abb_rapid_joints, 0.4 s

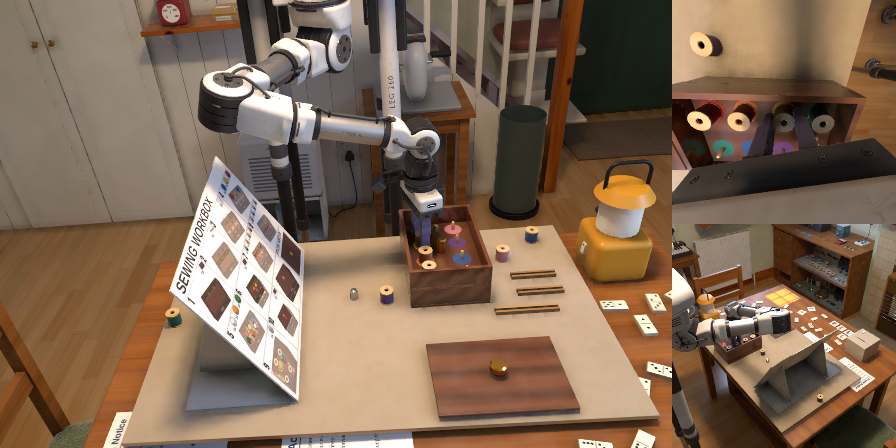R joints 33 94 -109 131 80 -73 -6, 540 176 100, 0 0 -100, -97 -25 0, 26. Torso joints 690. Base. Camera 1497 55 789, -83 -5 -56, 1 100 -9
MoveAbsJ [33.0,93.9,-109.1,131.3,80.1,-73.0,-5.6], vmax, fine, tool0;
g_MoveTo 26.2;
Set_torso [689.9];
Set_base [0.0,0.0,0.0];

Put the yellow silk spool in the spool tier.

MoveAbsJ [33.0,93.9,-109.1,131.3,80.0,-73.0,-5.6], vmax, fine, tool0;
g_MoveTo 41.2;
Set_base [-0.1,0.1,0.0];
